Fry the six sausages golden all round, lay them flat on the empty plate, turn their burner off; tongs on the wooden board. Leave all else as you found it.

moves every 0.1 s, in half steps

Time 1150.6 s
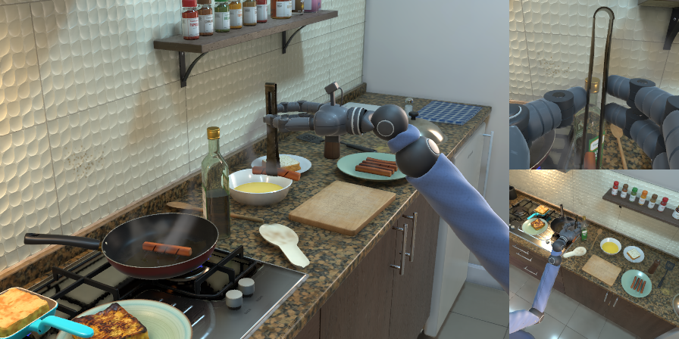C521 R508600586410506543543500590015t500483676i515519677m485520677e652687518

R575516571e554510536
R575516573500502500500e555508540
R574516575500502500500e557506542
R572514575502502500500e556502546
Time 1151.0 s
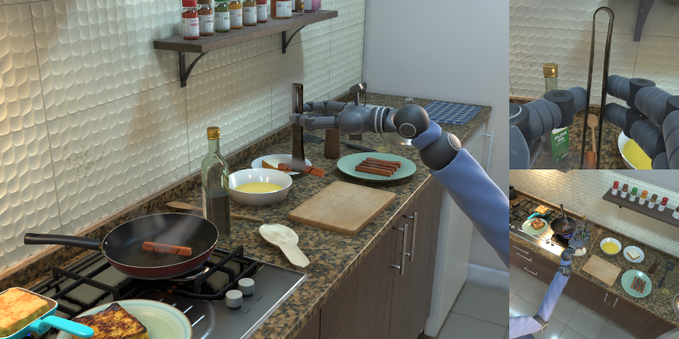C521 R524604603411506545545500589015t500483676i515519677m485520677e664689525

R570516576502502500500e556500548
R566514578502502498500e554496550
R563516583505504497500e554492550
R561516585505504497500e552492550
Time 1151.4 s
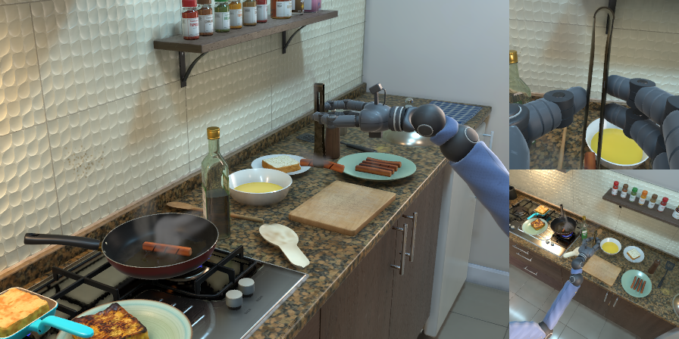C521 R540609623412506547546497588015t500483676i515519677m485520677e676689536

R559516587505502497500
R557514587506502497500
R555516586506504497500
R557516587506504497500
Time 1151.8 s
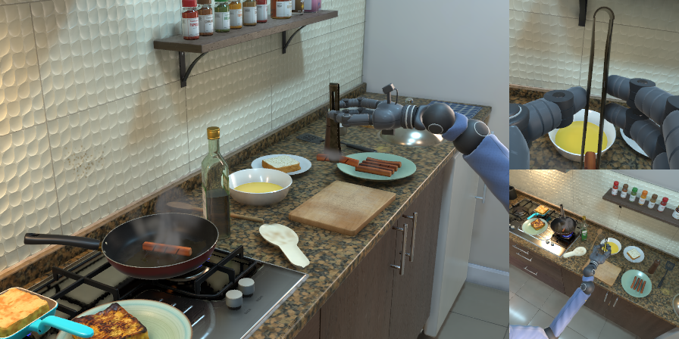C521 R551612641412506548548493588015t500483676i515519677m485520677e686687545

R558516589506504497500
R559516587505504497500
R557516587505504497500
R555518584505502497500
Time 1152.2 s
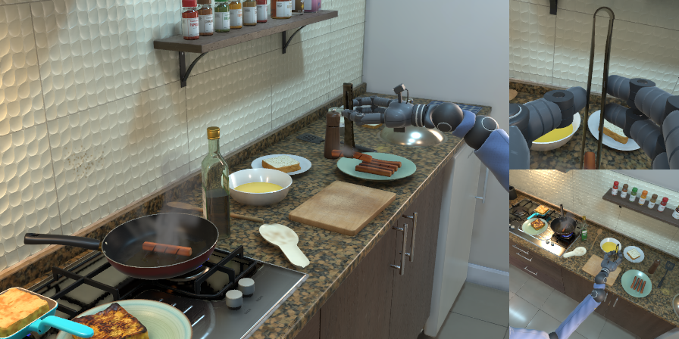C521 R564617663414506551550488586015t500483676i515519677m485520677e695683554

R557522585502502500500
R557526583500504502500
R557534581495504505500e527488522
R556538576493502509500
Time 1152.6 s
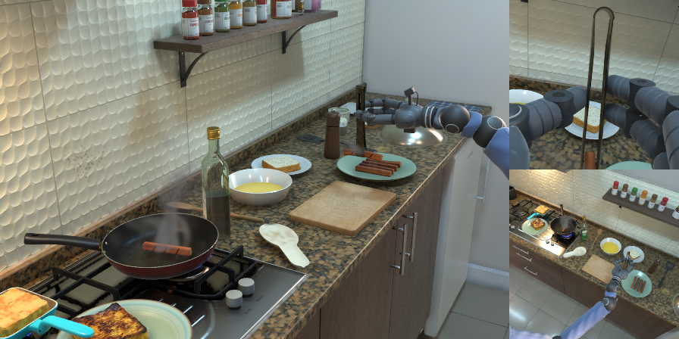C521 R575623680415505552551488585015t500483676i515519677m485520677e701680560

R556544574490502511500
R551548568490504511500
R538552548493504507500
R521554523495502503500
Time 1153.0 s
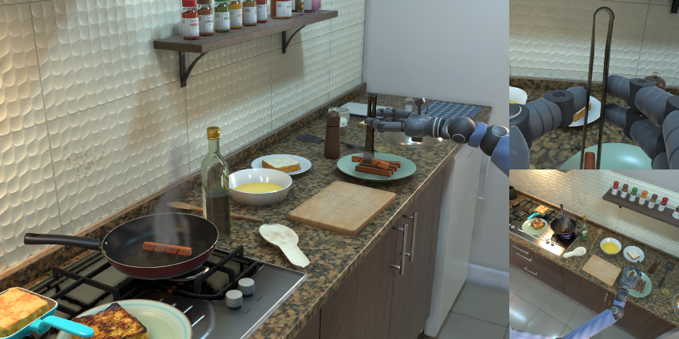C521 R587635697415502553553499585015t500483676i515519677m485520677e704679561

R511548510
R507536505
R506522503
R504510503t500508497i500494498m500493498
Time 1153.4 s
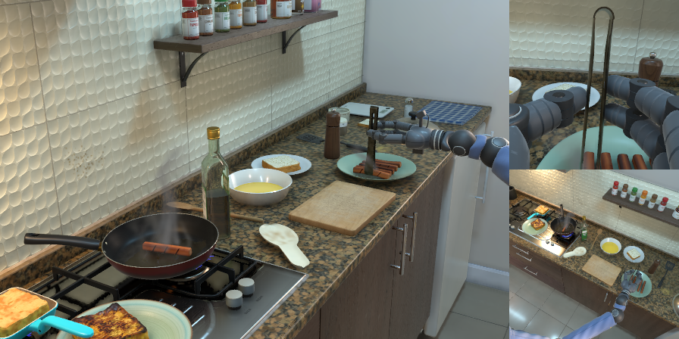C521 R588644699415502553553500585015t500483676i515519677m485520677e704680559

R504500501t500503499i500498499m500498499
Rt500499500i500501500m500501500
Rt500498500i500502500m500502500
hold
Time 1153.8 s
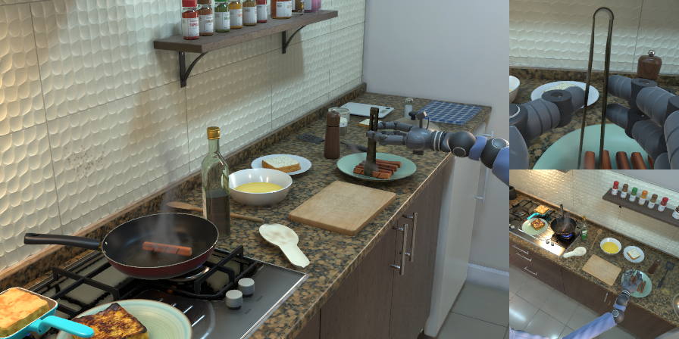C521 R589645700415502553553500585021t500479676i515521677m485523678e705680559

hold
R500496498
hold
R501494496m500497499
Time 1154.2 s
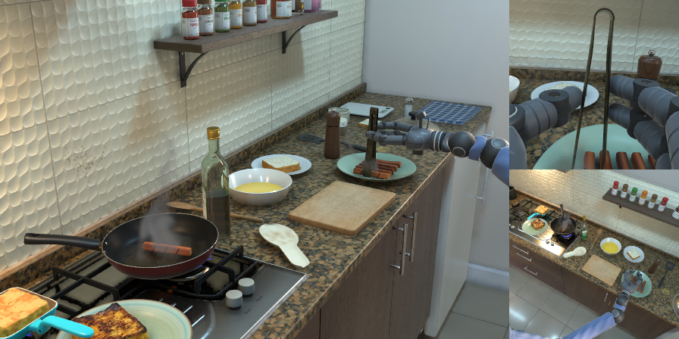C521 R589645700415502553553500585024t500478677i515523677m485525678e704680559

R501486496t500504498
R503476496i500498499
R505458497t500505498m500496499
R511442491
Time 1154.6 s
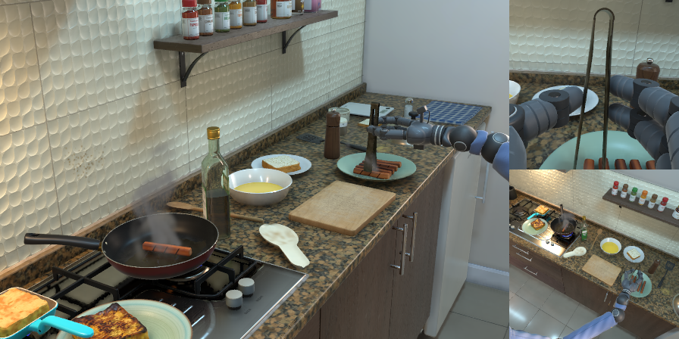C521 R589641700415502553553500585023t500478676i515522677m485525678e704680560

R529438480i500498499m500495498
R545440470
R542452474t500505498i500497499
R531466480
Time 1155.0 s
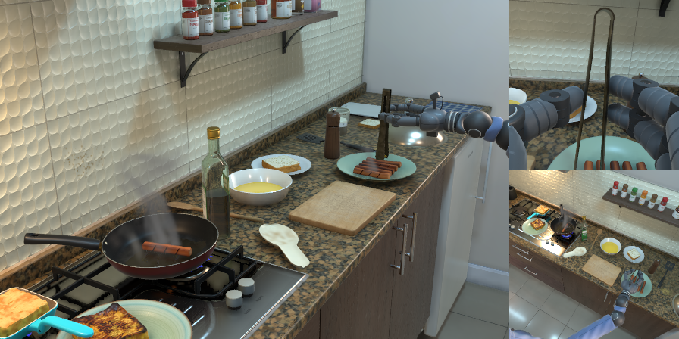C521 R597629695415503553553500585021t500479675i515522677m485523677e709679561

R516482488m500496499
hold
R500496498
Rt500504499m500495499
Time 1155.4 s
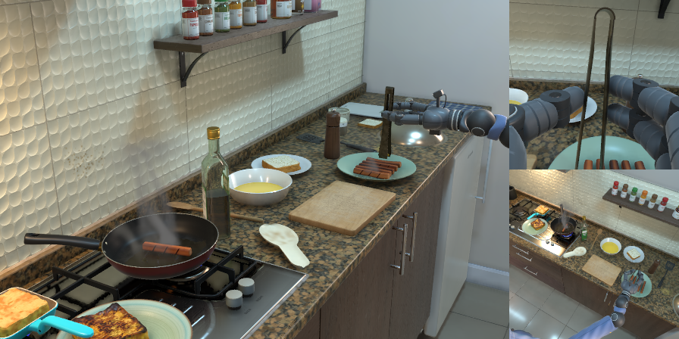C521 R598628694415503553553500585021t500480675i515522677m485523677e711679560

hold
hold
Rt500504499i500498500
R503494496
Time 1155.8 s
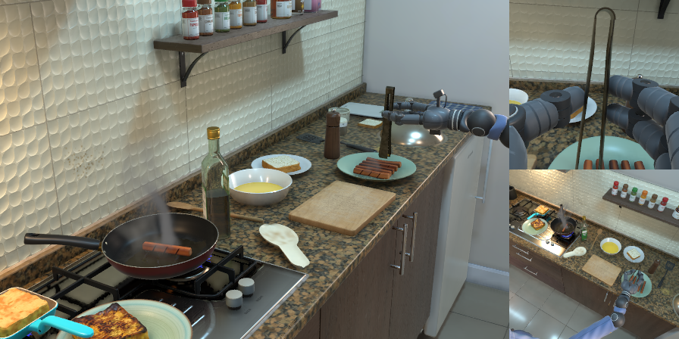C521 R598628694415503553553500585020t500480675i515521677m485523677e711679560

hold
hold
hold
R492494487
R480492471502498500500t500504500
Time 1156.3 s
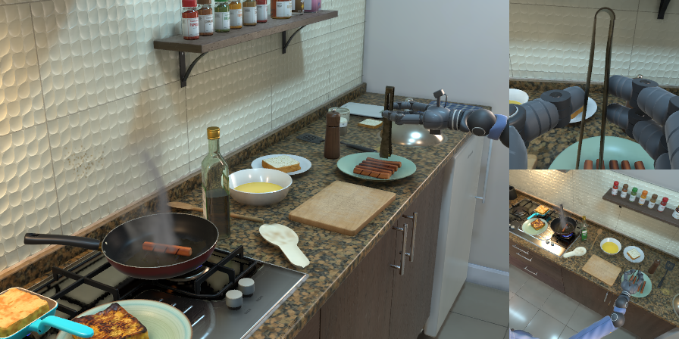C521 R598627693415502553553500585020t500480675i515521677m485523677e710680560

R460490450505498497500
R445488434505498495500
R434486420505496495500m500496500
R433484418507496495500
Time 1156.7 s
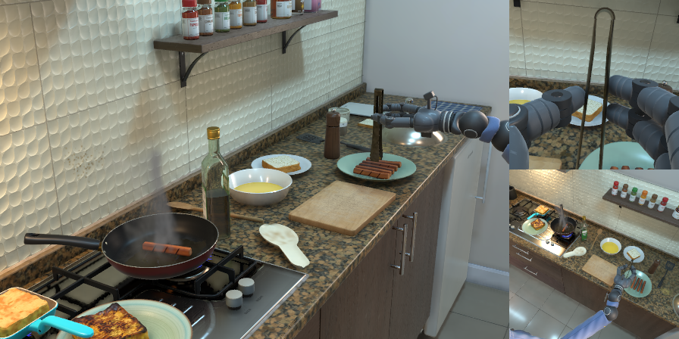C521 R586626680414504551551496586020t500480676i515521677m485523678e707683555

R433486418507496495500t500503498
R431486418505496497500i500498499m500496499
R431486418505496497500e473510476
R431486416507496495500m500497498
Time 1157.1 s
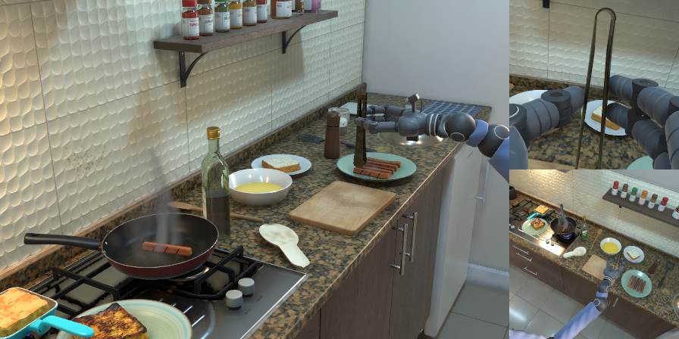C521 R571624663413505550549491587020t500480676i515521677m485523678e700686549

R433484416505496495500
R431486418502496498500
R429484417500496500500
R431486418498496500500
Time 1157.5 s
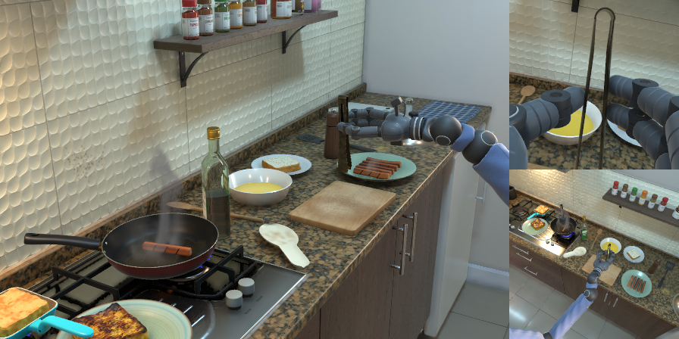C521 R556622645412506548547488588020t500480676i515521677m485523677e692689542

R431482418496494501500
R431484418494494503500
R431484418493496505500
R429482417493496505500
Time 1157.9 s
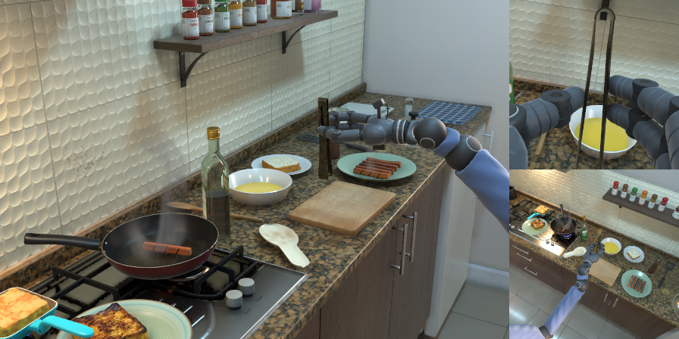C521 R541619628411506544544492590020t500480676i515521677m485523677e680690534

R431484418492496503500
R431482418494494503500
R431484418495494503500
R432486420495496503500t500503498e451500461
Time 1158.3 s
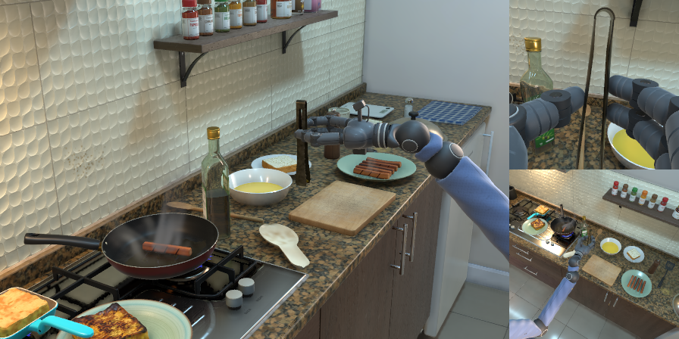C521 R525616610409506541541498591020t500480676i515521677m485523677e668691524

R433484418e451498461
R431484416498496502500e451496459
R433484416
R433486416500496500500t500504499
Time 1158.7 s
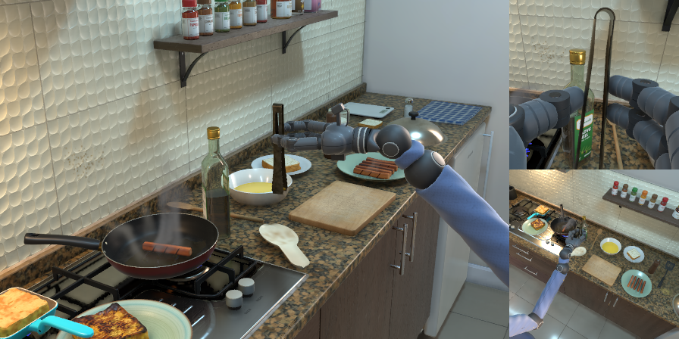C521 R510613593408506539539501592021t500479675i515521677m485523677e657690514

R433488416502496500500
R433486418500496500500
R433484418500496500500e456486468
R433486416500496500500m500496500e458486470
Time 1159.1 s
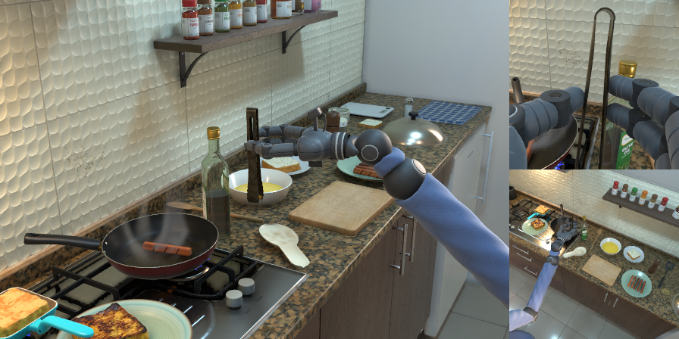C521 R495611575407506536536500593020t500480675i515521677m485523677e648688505

R433488416500496500500e458486468
R435490416502496502500i500498500
R439508419503496505500t500504499
R446524424503496506500
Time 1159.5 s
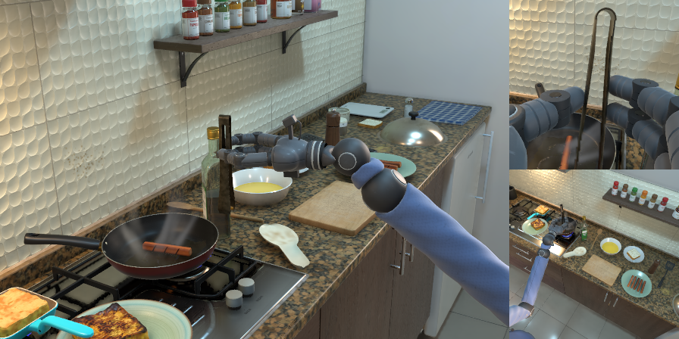C521 R481611558406505533533500594020t500480675i515522677m485523678e640686497

R462530442501498506500m500497498
R477526460501498506500
R491514481t500504499
Ri500498499
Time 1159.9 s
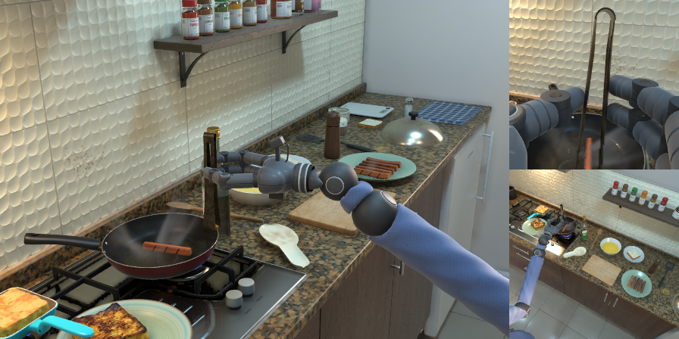C521 R475617549405501532532500595020t500480675i515522677m485523677e641686491

R501496496
hold
hold
hold
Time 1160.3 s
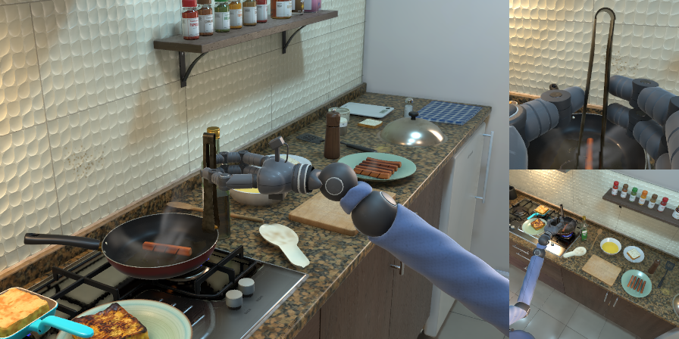C521 R474617549405501532532500595020t500480676i515522677m485523677e641686491

R492500499e494496513
R479506505m500496499
R460512513
R441518518
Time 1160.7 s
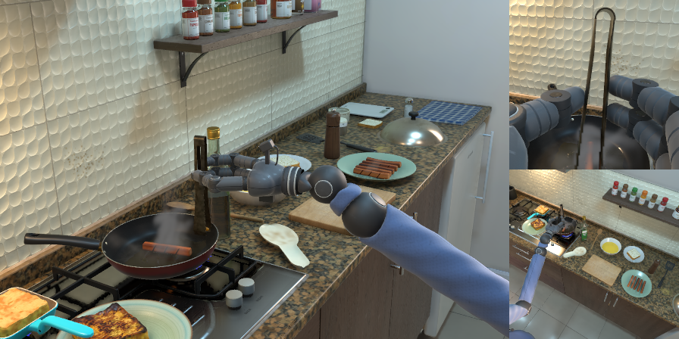C521 R468620551405501532532500595020t500480676i515522677m485523677e638685493

R431520521
R429524520502500500500
R431524521
R437524519t500503499
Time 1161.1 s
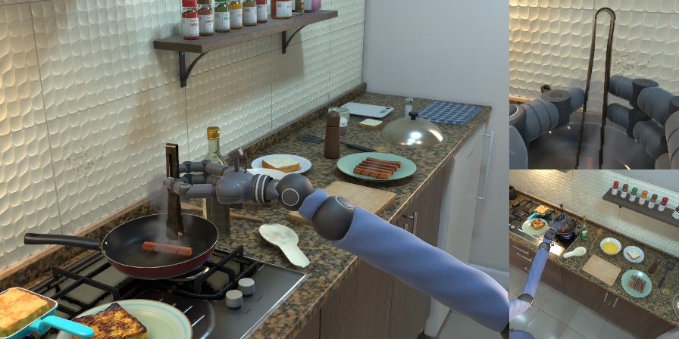C521 R452625556405500532532500595020t500480676i515522677m485523677e628679496

R454526514e473480522
R475528507
R494530501
R500526498m500496500
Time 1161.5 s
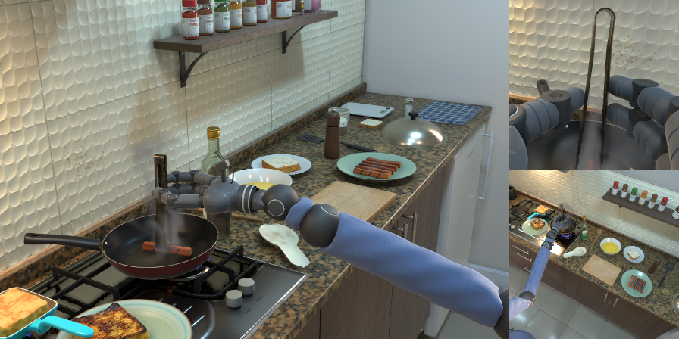C521 R447631558405500532532500595020t500480676i515521677m485523677e625677499

R503520496
R500510498
R500504498
hold
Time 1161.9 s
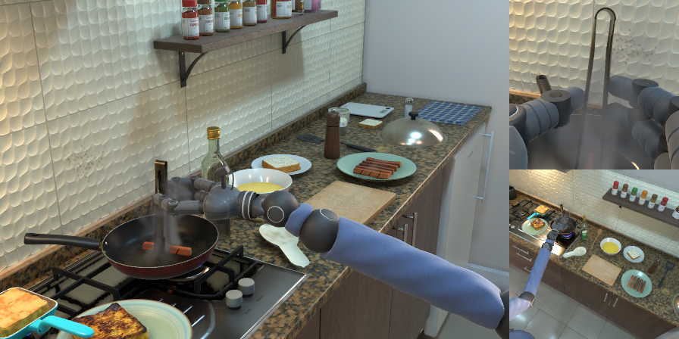C521 R446635558405500532532500595020t500480676i515521677m485523678e626678499

Rt500501500i500500501
Rt500505498i500497499m500494498
Rt500510496i500493498m500490497
Rt500513495i500491497m500489496
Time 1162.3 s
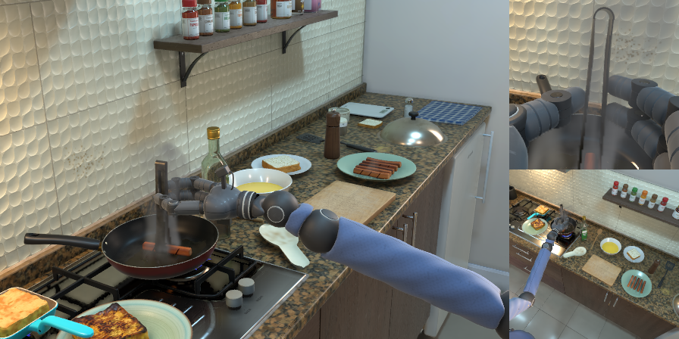C521 R447635558405500532532500595016t500482675i515520677m485521678e626678499

Rt500511496
R503496496m500490497
hold
hold
R500494498
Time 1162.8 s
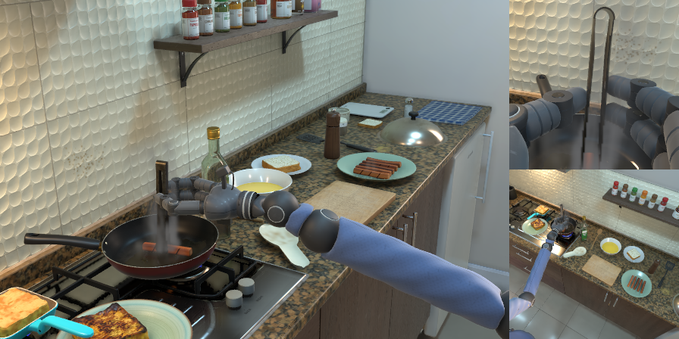C521 R447635558405500532532500595015t500483675i515519676m485521678e626678499

R500486498
R503474496
R503456496
R501444496
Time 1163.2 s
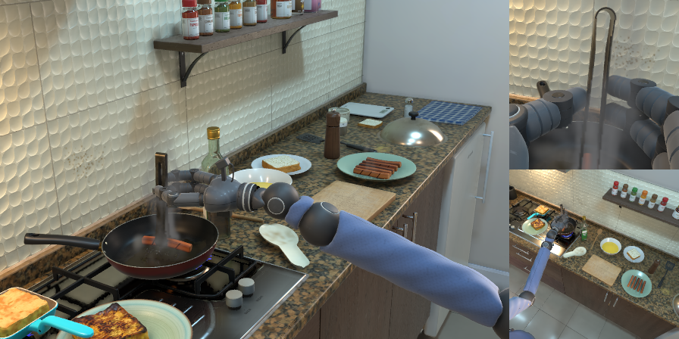C521 R447629558405500532532500595015t500483675i515519676m485520678e625677499

R500450498
R500466498
R502480498
hold
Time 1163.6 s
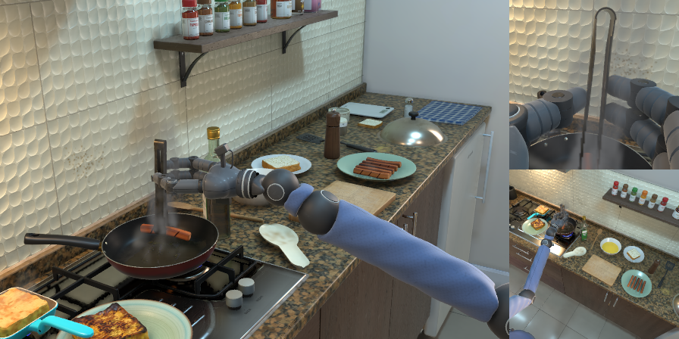C521 R447623558405501532532500595015t500483675i515519676m485520678e622675499

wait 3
R501498496
hold
R501498496
hold
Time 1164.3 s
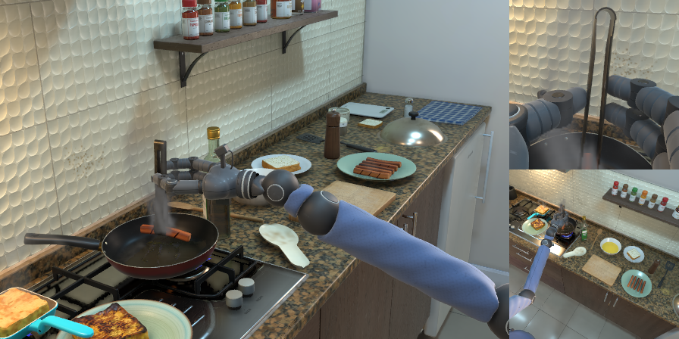C521 R447623558405500532532500595015t500483675i515519676m485520678e623675499

hold
hold
R514486500
R528472504
R550454507499502496500e512508512
